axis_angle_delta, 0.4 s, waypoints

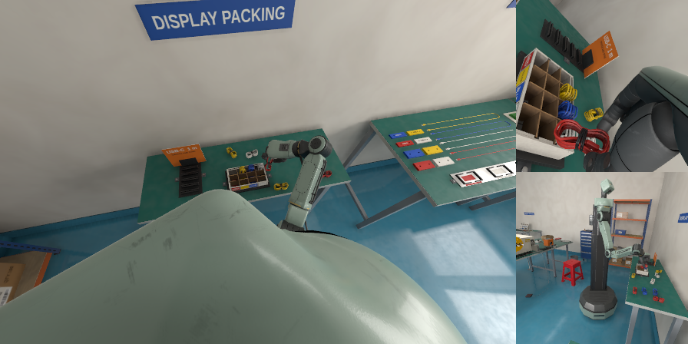R 393 423 919, 3 39 -92, -70 66 26, 15, tips 20 33 148, 20 81 150, 8 53 77, -14 51 68. Base. Head 56 59. Camera 69 57 1597, 29 43 -85, 83 -56 0

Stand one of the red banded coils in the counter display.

position: -9.8 3.3 2.3; rotation: 0.78 -0.59 0.19 28.1; gripper: 0.0; thumb: 0.1 0.7 -0.1; index: 0.1 -0.8 -0.2; middle: 0.0 0.0 0.0; ring: 0.0 0.0 0.0
base: 0.0 0.0 0.0
head: -0.1 0.0
